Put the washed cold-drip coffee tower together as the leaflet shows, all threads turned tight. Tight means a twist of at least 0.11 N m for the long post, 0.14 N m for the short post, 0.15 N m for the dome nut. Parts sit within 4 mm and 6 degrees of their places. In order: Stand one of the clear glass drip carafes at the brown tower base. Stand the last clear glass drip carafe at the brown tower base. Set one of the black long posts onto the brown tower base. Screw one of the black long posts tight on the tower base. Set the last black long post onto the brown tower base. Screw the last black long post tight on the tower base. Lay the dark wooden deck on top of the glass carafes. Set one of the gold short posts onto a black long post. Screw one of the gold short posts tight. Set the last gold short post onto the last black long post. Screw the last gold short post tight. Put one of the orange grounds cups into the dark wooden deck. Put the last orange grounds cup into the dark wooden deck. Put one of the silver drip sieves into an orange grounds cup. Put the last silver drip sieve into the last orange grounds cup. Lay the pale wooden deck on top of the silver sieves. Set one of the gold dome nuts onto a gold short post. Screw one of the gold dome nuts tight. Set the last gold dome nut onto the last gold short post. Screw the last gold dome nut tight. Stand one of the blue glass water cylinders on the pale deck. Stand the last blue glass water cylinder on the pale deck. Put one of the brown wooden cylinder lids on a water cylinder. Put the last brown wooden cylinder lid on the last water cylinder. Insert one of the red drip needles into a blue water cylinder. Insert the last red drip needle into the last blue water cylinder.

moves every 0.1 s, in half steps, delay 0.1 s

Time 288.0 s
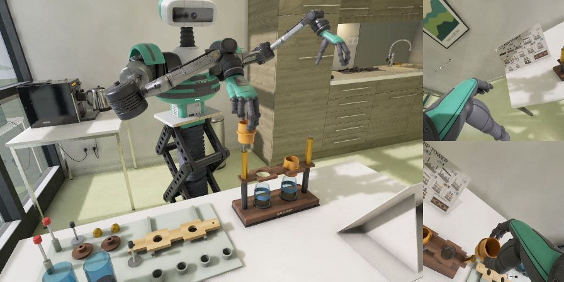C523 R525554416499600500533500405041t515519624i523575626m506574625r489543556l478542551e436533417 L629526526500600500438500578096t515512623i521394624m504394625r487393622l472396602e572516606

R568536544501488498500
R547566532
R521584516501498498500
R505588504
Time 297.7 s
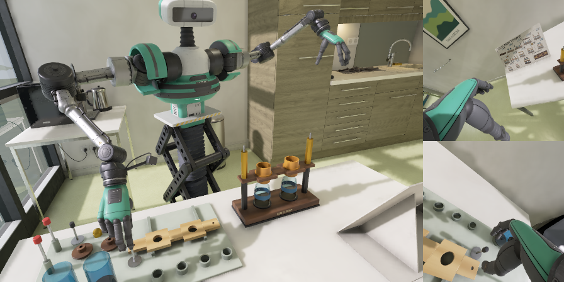C523 R438615371499600500524500403059t515510625i524584626m506584625r490540566l479539559e375521441 L629526526500600500438500578096t515512623i521394624m504394625r487393622l472396602e572515606

R500506500t500511500i500488500m500488500
R500506500t500511500i500488500m500488500
R500506500t500510500i500494500m500495500
R501504503t500503500i500494500m500495500
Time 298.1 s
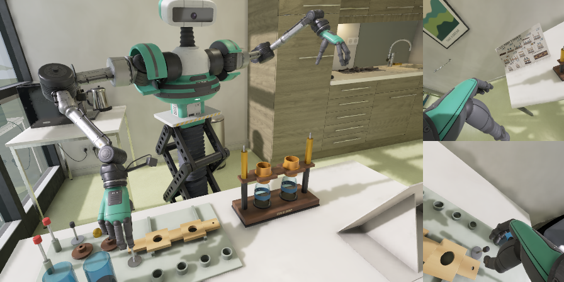C523 R437616371499600500524500403034t515521625i524571626m506570626r490540566l479539559e375522441 L629526526500600500438500578096t515512623i521394624m504394625r487393622l472396602e572515606

R501504503t500504500
R500504500t500503499i500496499m500497499
R500512500t500502500i500499500m500499500
R500520500
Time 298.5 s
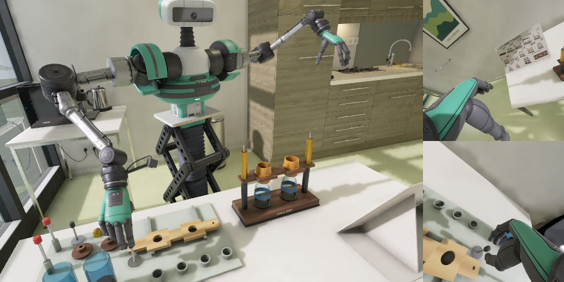C523 R438618372499600500524500403024t515527624i524566625m506566625r490540566l479539559e376522440 L629526526500600500438500578096t515512623i521394624m504394625r487393622l472396602e572515606

R500520500
R498514499
R500508500
hold
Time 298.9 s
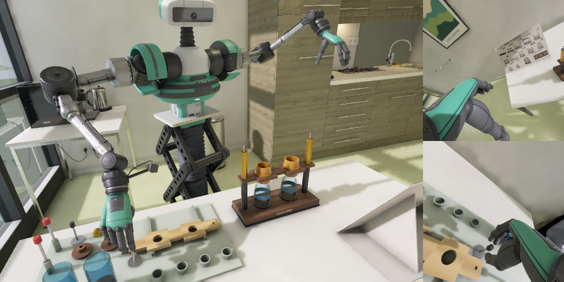C523 R437621372499600500524500403025t515526625i524566626m506567625r490540566l479539559e377524439 L629526526500600500438500578096t515512623i521394624m504394625r487393622l472396602e572515606

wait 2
Rt500506500i500494500m500495500
hold
Rt500506500i500493500m500494500
Rt500506500i500493500m500494500
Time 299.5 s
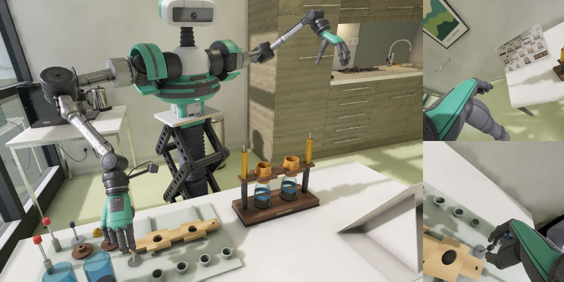C523 R438622372499600500524500403017t515530625i524562626m506563626r490540566l479539559e377525439 L629526526500600500438500578096t515512623i521394624m504394625r487393622l472396602e572515606

Rt499505500i500493500m500494500
Rt499506500i500493500m500494500
Rt500503499i499497499m500499499
Rt501509497i499496498m500497498r500500499l500500499
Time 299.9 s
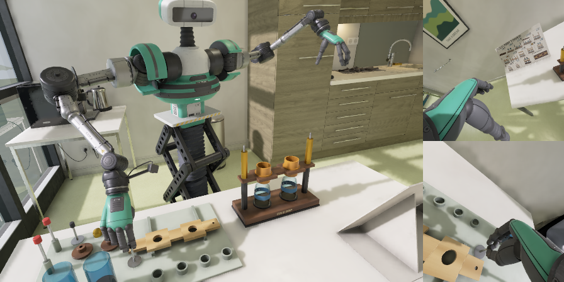C523 R438622372499600500524500403007t515534625i524556627m506557626r490540566l479539559e377525439 L629526526500600500438500578096t515512623i521394624m504394625r487393622l472396602e572515606

Rt502514495i498495497m500495497r500500497l501500497
Rt502516494i498493497m500493496
Ri498492497r500500497l501501497
Rm499492496r500500497l501501497
